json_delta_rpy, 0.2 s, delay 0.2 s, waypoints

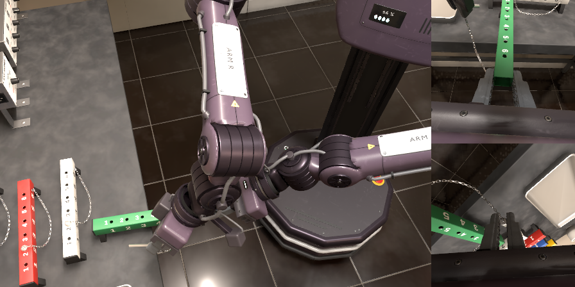R 696 -285 930, 33 -41 -85, 94 8 33, 9. L 580 -243 888, 49 -71 -50, -82 -57 0, 24. Camera 906 -80 1639, -53 -23 -82, -40 92 1

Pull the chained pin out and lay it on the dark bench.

{"right": {"position": {"x": 7.6, "y": 1.0, "z": -17.1}, "rotation": {"roll": -9.1, "pitch": 6.3, "yaw": 4.8}, "grip": 0.00}, "left": {"position": {"x": 0.2, "y": -0.3, "z": 0.0}, "rotation": {"roll": 0.3, "pitch": -0.2, "yaw": -0.6}, "grip": 0.00}}
